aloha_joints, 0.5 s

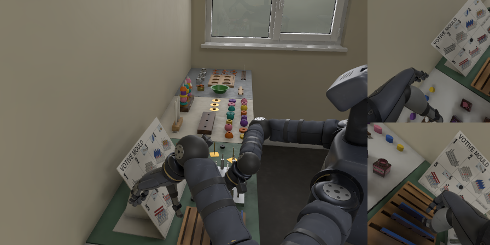R joints 81 3 -88 109 45 -90 83, 421 134 78, 0 0 -100, 93 36 0, 6, tips 15 32 124, 15 62 125, 6 43 74, -10 40 66, -21 39 59. L joints 96 85 -63 116 86 -87 30, 450 400 277, 0 0 -100, -100 0 0, 96, tips 15 12 123, 21 -106 124, 4 -106 125, -13 -107 122, -28 -104 102. Torso joints 603. Base. Camera 42 937 813, 48 -78 -41, -85 -52 -1
[1.672, 1.488, -1.099, 2.022, 1.502, -1.526, 0.525, 1.00, 0.015, 0.012, 0.123, 0.021, -0.106, 0.124, 0.004, -0.106, 0.125, -0.013, -0.107, 0.122, -0.028, -0.104, 0.102, 1.417, 0.045, -1.539, 1.906, 0.793, -1.578, 1.454, 0.06, 0.015, 0.032, 0.124, 0.015, 0.062, 0.125, 0.006, 0.043, 0.074, -0.010, 0.040, 0.066, -0.021, 0.039, 0.059, 0.603, 0.000, 0.000, 0.000]

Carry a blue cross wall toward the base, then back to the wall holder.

[1.672, 1.488, -1.099, 2.022, 1.502, -1.526, 0.525, 1.00, 0.015, 0.012, 0.123, 0.021, -0.106, 0.124, 0.004, -0.106, 0.125, -0.013, -0.107, 0.122, -0.028, -0.104, 0.102, 1.384, 0.051, -1.572, 1.900, 0.749, -1.554, 1.462, 0.00, 0.015, 0.038, 0.124, 0.016, 0.057, 0.125, 0.006, 0.043, 0.074, -0.010, 0.041, 0.065, -0.021, 0.039, 0.060, 0.603, 0.000, 0.000, 0.000]
